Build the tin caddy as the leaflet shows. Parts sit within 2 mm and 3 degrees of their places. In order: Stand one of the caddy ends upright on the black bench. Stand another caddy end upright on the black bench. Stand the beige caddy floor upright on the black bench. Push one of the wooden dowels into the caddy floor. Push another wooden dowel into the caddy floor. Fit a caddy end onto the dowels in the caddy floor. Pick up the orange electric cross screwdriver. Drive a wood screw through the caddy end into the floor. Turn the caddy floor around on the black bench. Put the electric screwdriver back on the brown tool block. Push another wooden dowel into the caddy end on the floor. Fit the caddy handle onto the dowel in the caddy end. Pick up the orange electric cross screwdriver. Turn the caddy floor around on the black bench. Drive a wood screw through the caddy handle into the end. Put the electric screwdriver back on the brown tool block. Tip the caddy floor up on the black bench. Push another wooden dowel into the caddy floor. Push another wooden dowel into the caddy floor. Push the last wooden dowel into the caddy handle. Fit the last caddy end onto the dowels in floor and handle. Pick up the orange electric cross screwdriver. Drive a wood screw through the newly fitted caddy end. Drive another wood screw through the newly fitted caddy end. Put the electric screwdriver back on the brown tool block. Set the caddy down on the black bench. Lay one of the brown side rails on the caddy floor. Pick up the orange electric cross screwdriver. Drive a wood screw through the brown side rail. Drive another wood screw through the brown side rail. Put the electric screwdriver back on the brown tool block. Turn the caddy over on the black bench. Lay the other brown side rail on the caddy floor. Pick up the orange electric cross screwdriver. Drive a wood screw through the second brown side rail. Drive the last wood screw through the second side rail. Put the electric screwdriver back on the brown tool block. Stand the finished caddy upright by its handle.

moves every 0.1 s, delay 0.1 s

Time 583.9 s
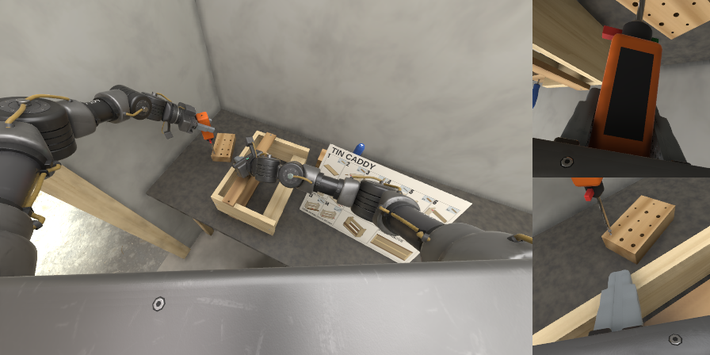C558 R470655370446556562576500566000e571617304 L445640400571565527465500594042e389566321

hold
hold
hold
hold
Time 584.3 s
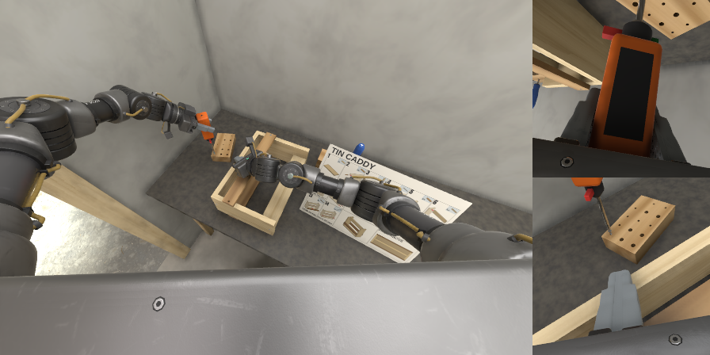C558 R470655370446556562576500566000e571617304 L445640400571565527465500594042e389566321

hold
hold
hold
hold
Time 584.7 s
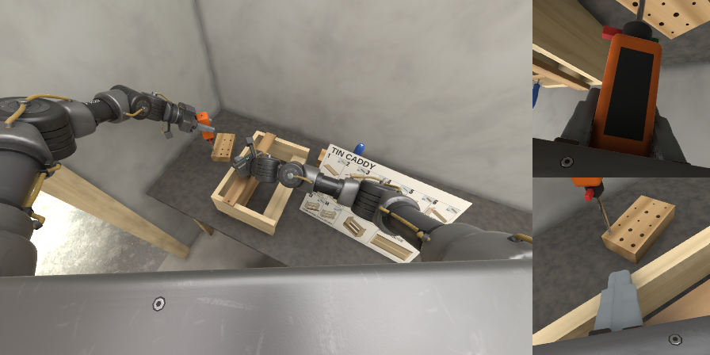C558 R470655370446556562576500566000e571617304 L445640400571565527465500594042e389566321

hold
hold
hold
hold
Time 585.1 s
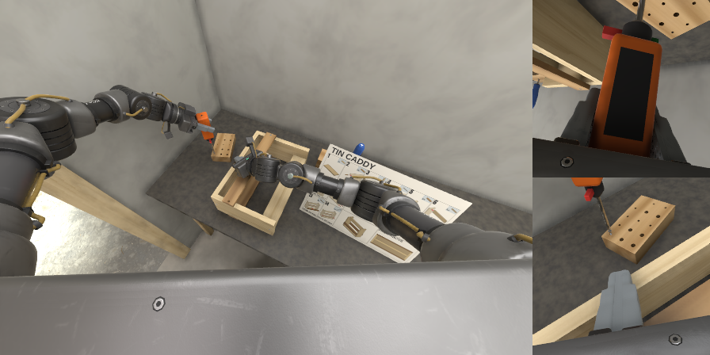C558 R470655370446556562576500566000e571617304 L445640400571565527465500594042e389566321

hold
hold
hold
hold
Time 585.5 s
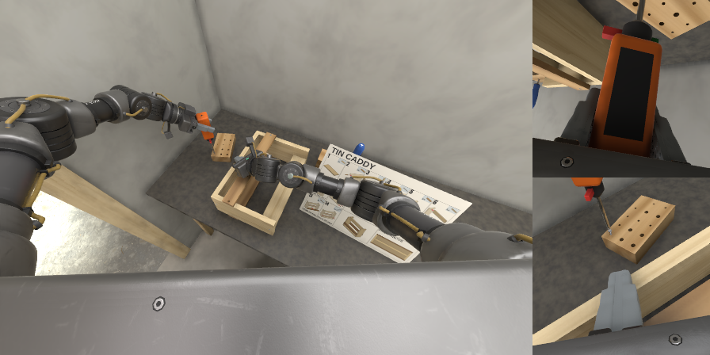C558 R470655370446556562576500566000e571617304 L445640400571565527465500594042e389566321

hold
hold
hold
hold
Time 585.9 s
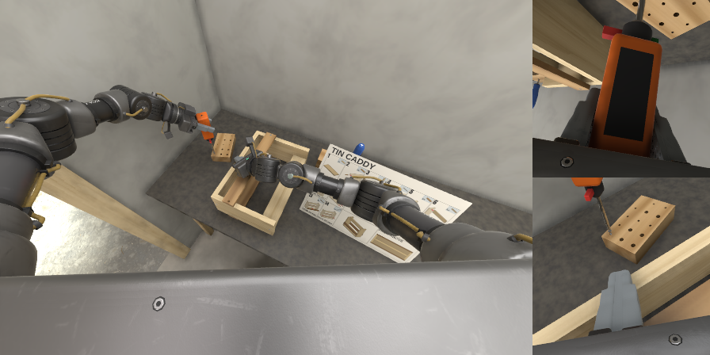C558 R470655370446556562576500566000e571617304 L445640400571565527465500594042e389566321

hold
hold
hold
hold
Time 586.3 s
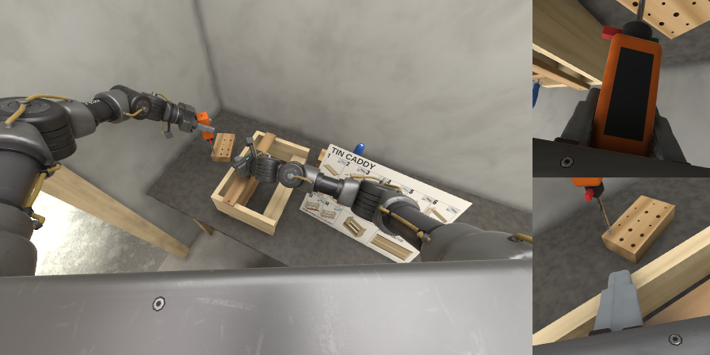C558 R470655370446556562576500566000e571617304 L445640400571565527465500594042e389566321

hold
hold
hold
hold
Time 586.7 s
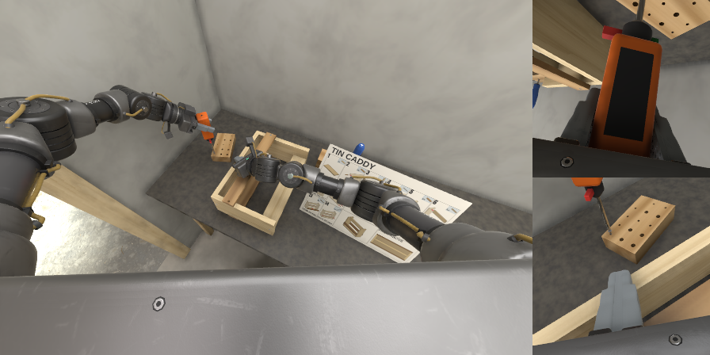C558 R470655370446556562576500566000e571617304 L445640400571565527465500594042e389566321

hold
hold
hold
L500501500
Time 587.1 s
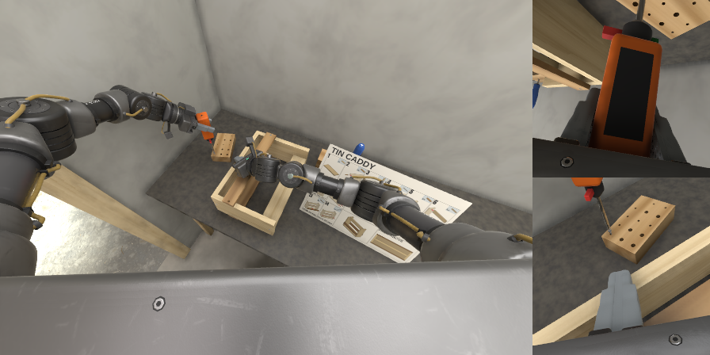C558 R470655370446556562576500566000e571617304 L445640400571565527465500594042e389566321

L500500500
L500497500
L500493500
L501488500
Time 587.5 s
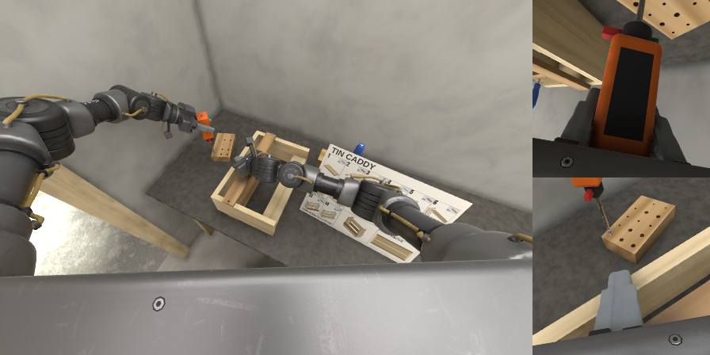C558 R470655370446556562576500566000e571617304 L445639399572565527465500594042e388565320

L500484500
L500479501
L500476501
L500479500
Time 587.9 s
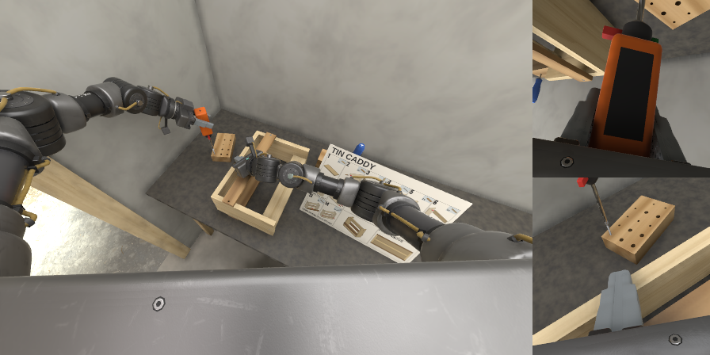C558 R470655370446556562576500566000e571617304 L445631399571565527465500594042e386561320

L500484500
L500491500
hold
hold
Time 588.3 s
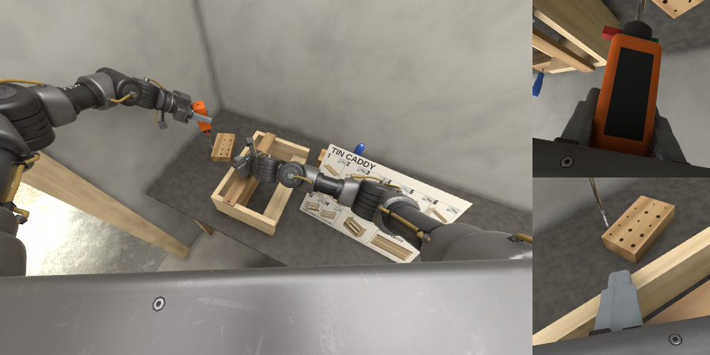C558 R470655370446556562576500566000e571617304 L446627399572564527465500594042e385558319

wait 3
Le500496500
Le501491502
Le502488503
hold
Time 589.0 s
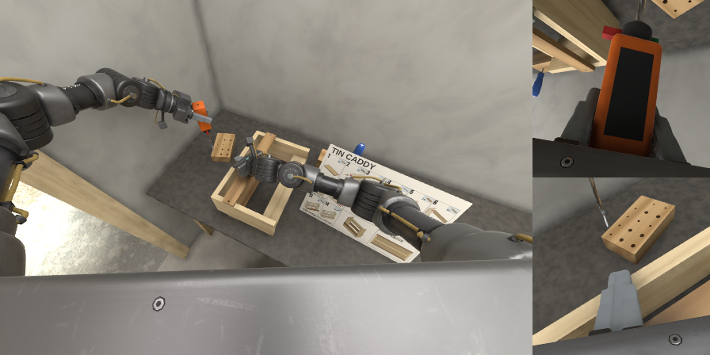C558 R470656370446556562576500566000e571617304 L446627399572565527465500594042e385556320

L500500500
hold
hold
L503494490500506500500
L508487478500513500500
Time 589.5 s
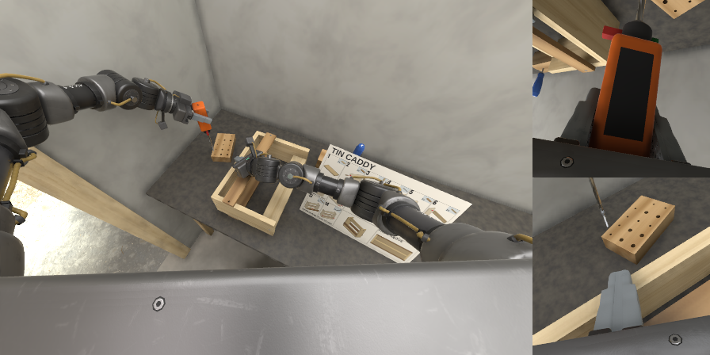C558 R470656370446556562576500566000e571617304 L446628399572564526465500594042e385555320

L514478461500523500500
L518474449500530500500
L520470442500535500500e503463502
L519470440499536500500e509463503
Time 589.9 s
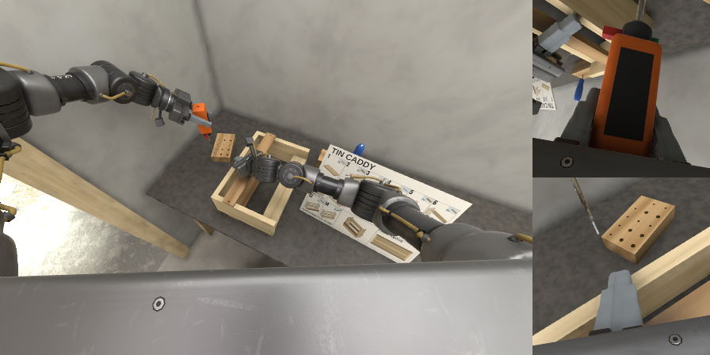C558 R470656370446556562576500566000e571617304 L451619383576564502497499600042e384544319

L519470439499537500500e513463504
L518472439499536500500e516468504
L518472440499533500500
L518475441499526500500
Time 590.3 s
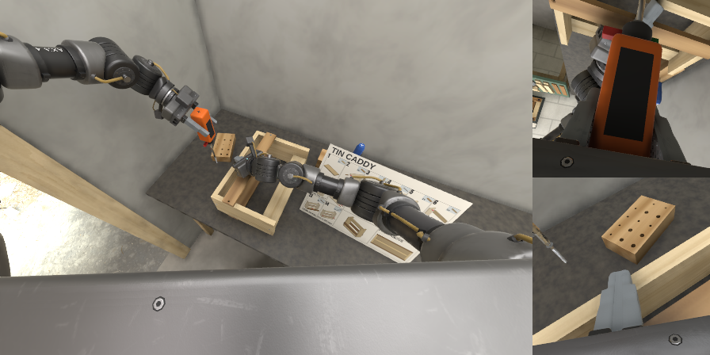C558 R470655370446556562576500566000e571617304 L458607358569564466545500589042e389530320

L519479440499517500500e495483493
L520484440500509500500e483492488
L519489441500504500500e478498486
L519493445e482500488
